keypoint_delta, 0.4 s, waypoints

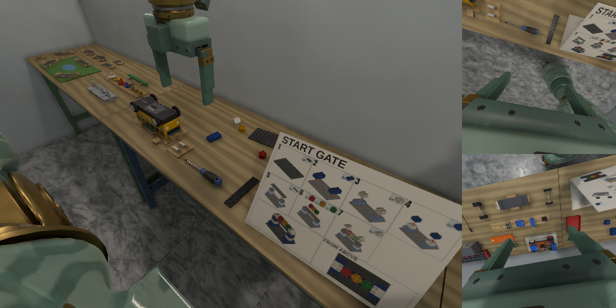R 617 170 48, 0 100 0, -77 0 63, 110. L -89 185 398, 0 100 0, 77 0 -64, 110. Base. Head 39 42. Camera 612, 0 67 74, 100 0 0

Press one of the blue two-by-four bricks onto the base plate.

R481503495507501509494501491 L500500500 B500500500
